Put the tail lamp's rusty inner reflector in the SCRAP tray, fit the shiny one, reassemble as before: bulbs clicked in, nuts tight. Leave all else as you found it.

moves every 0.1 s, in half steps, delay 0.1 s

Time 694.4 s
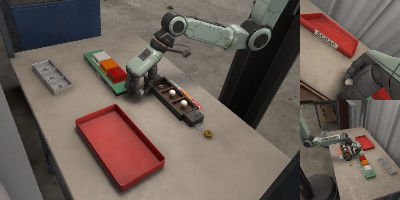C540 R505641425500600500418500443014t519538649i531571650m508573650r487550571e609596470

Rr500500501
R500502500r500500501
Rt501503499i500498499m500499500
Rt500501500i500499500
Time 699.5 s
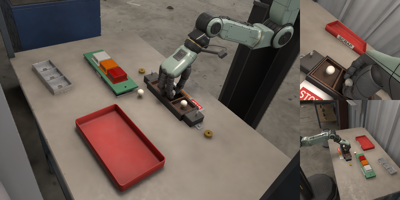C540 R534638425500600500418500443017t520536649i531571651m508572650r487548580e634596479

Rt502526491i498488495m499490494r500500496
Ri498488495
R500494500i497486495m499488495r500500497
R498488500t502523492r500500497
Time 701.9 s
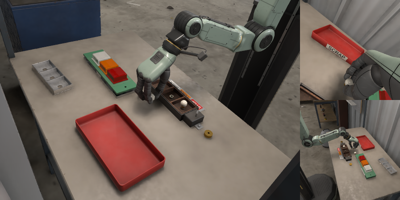C540 R514636411500600500418501443014t519538649i531570650m508573650r487551570e611596469

R502522502t501504499
R502510500m500499499r500499502
hold
Rm500499500
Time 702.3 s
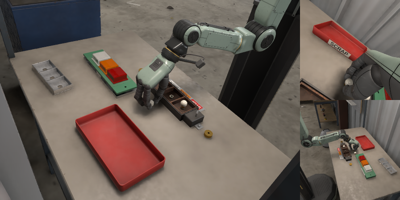C540 R514641411500600500418500443014t519538649i531570650m508572650r487550571e613596470

R500502500
Rt501503499i499498499
Rt500501500i500499500m500499500
Rt500499500i500501500m500500499
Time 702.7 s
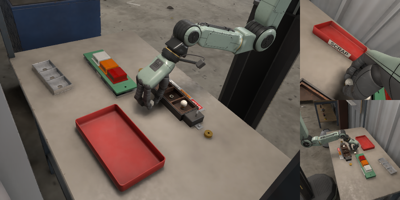C540 R514641411500600500418500443015t519538649i531570650m508573650r487550572e613596470

Rm500501499
Rt500499500i500501500
Rt500499500i500502500m500502500
Rt500497500i500504500m500504500
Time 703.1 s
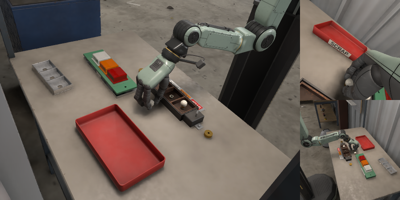C540 R514642411500600500418500443018t519536649i531572650m508574649r487550572e613596470

Rt500494500i500508500m500507501r500499502
Rt500493500i500510500m500508501r500499504
Rt500496500r500499505
Rm500502500r500500504
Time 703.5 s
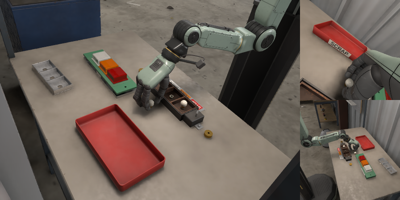C540 R514642411500600500418500443033t519530649i531581650m508582650r487549575e613596470

Rr500500503
hold
hold
R500498500r500500501
R500490500
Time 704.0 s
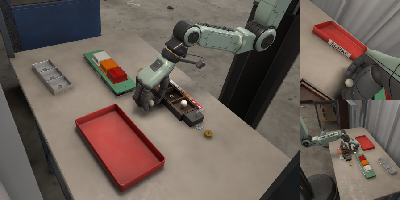C540 R514641411500600500418500443035t519529649i531583650m508583650r487548579e613596470

R500478500
R502460500
R508450501
R534458499
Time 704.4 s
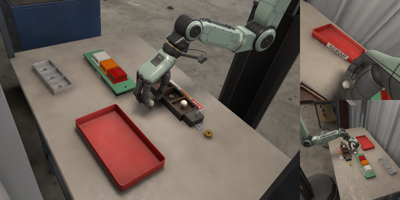C540 R515634411500600500418500443035t519529649i531583650m508583650r487548580e612596469

R564472498
R584486500
R592496500
R584502500
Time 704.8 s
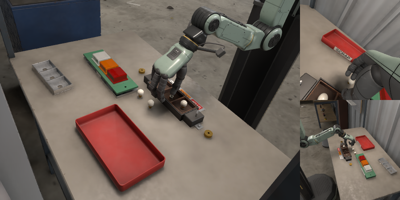C540 R532630411499600500418499443035t519529649i531583650m508583650r487548580e624597476

R570504498
R546508498
R526512500
R510510501
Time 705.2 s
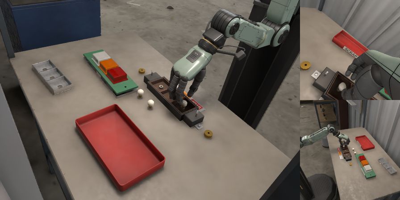C540 R543631411499600500418500443035t519529649i531583650m508583650r487548580e632596482

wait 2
R500500500
Rt501503500i499497500m500498500
R500506498i499498499
R500514498t501505499i500497499m500498499r500500497
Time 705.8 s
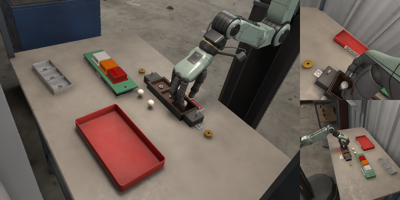C540 R543632411500600500418500443032t519531649i531582650m508582650r487548580e632596482

R500522500t500501500i500499500m500499500r499500500
R500526500t500503499i500498500m500498499r500500499
R500524500r500500498
R500518500t499500500i500501500m500500501r500500501
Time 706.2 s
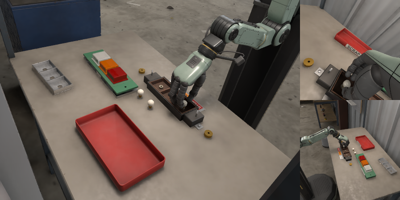C540 R543636411500600500418500443028t520533648i531580650m508580650r486548579e633596483

Rt500502500i500499500m500499500r500500499
R500502500r500501498
Rt500498500i500500501m500500501r500500501
Ri500501500m500501500
